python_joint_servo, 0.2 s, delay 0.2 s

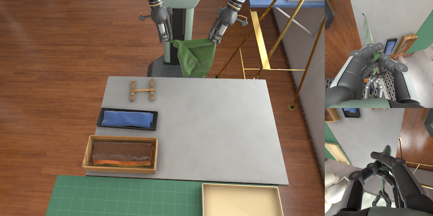R joints 148 22 -124 103 -47 32 -4, 564 -39 1098, 32 26 -91, -94 -1 -34, 0, tips 0 -2 143, 23 -8 143, 0 11 150, -23 -5 143. L joints 130 52 -100 104 -72 26 -31, 567 188 1101, 33 -40 -86, 94 2 35, 0, tips 0 2 145, 23 0 147, 0 -13 150, -23 -2 146. Torso joints 607. Base. Camera 1451 35 1870, -54 -7 -84, -7 100 -4
right.servo_j([2.586, 0.383, -2.171, 1.802, -0.817, 0.565, -0.073])
right.gripper.move(0.000)
right.move_thumb(0.000, -0.002, 0.143)
right.move_index(0.023, -0.008, 0.143)
right.move_middle(0.000, 0.011, 0.150)
right.move_ring(-0.023, -0.005, 0.143)
left.servo_j([2.271, 0.909, -1.743, 1.822, -1.263, 0.459, -0.543])
left.gripper.move(0.000)
left.move_thumb(0.000, 0.002, 0.145)
left.move_index(0.023, 0.000, 0.147)
left.move_middle(0.000, -0.013, 0.150)
left.move_ring(-0.023, -0.002, 0.146)
torso.move(0.607)
base.move(0.000, 0.000, 0.000)

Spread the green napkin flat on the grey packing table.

right.move_thumb(0.000, 0.011, 0.137)
right.move_index(0.023, -0.007, 0.143)
right.move_middle(0.000, -0.009, 0.142)
left.servo_j([2.273, 0.917, -1.744, 1.820, -1.268, 0.462, -0.554])
left.gripper.move(0.001)
left.move_thumb(0.000, 0.000, 0.144)
left.move_middle(0.000, -0.003, 0.146)
